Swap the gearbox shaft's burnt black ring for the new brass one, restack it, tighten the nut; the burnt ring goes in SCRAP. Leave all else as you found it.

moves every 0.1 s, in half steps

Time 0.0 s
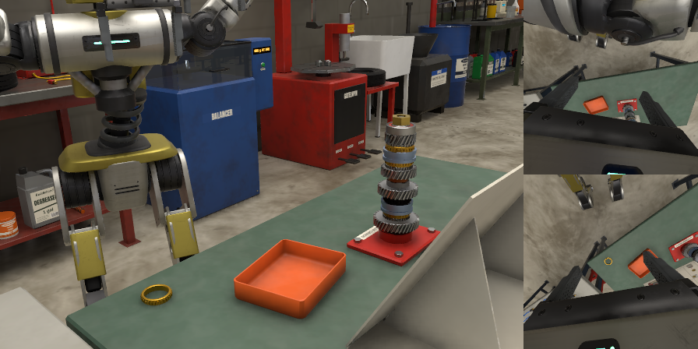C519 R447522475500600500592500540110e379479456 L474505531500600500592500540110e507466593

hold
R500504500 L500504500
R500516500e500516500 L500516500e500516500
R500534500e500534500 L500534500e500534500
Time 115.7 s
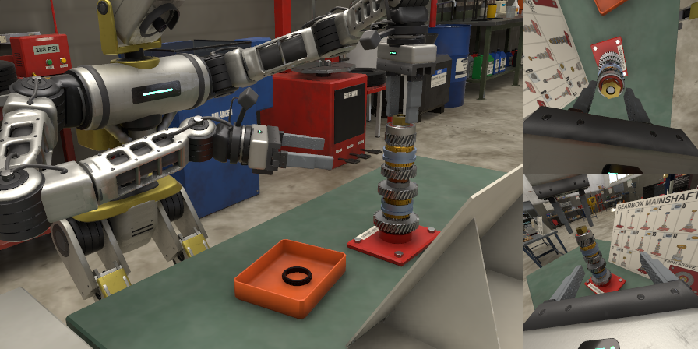C519 R525562452599515501501500400100e413563409 L561553471500600500468500595055e539520536

L510468511
L519468526500500500507e496474515
L533476546e499472531
L544484561500500500504e505486544
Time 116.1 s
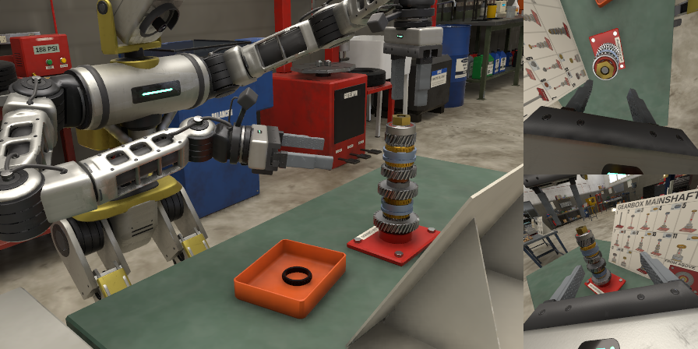C519 R525562452599515501501500400100e413563409 L566546479500600500468500595066e538515540

L548492566
L546496565500500500503
L543500559
L535502546
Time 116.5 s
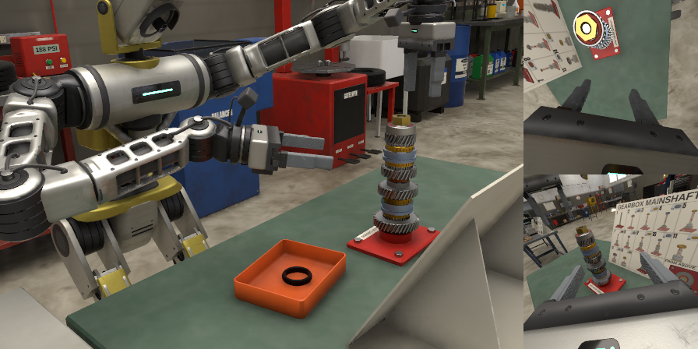C519 R525562452599515501501500400100e413563409 L576546492500600499468501595069e540516549

L523502529
L512500516
hold
hold
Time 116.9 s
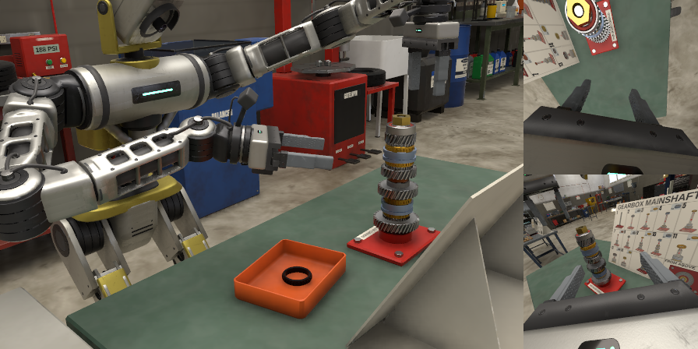C519 R525562452599515501501500400100e413563409 L578546495500600500468500595069e541516552

hold
hold
hold
hold
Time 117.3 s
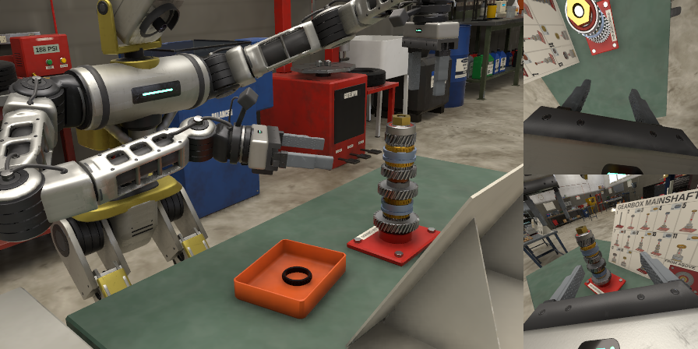C519 R525562452599515501501500400100e413563409 L578546495500600500468500595069e541516552

hold
hold
hold
hold
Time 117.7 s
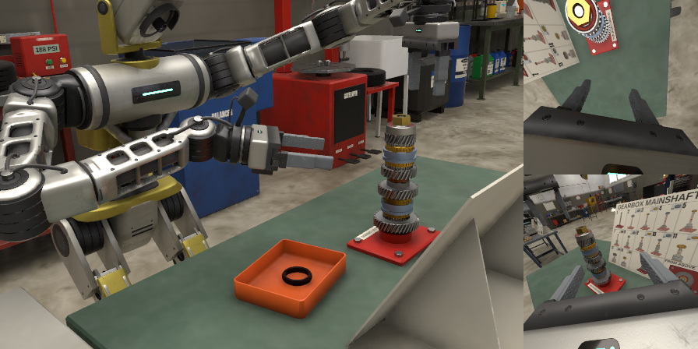C519 R525562452599515501501500400100e413563409 L578546495500600500468500595069e541516552

done
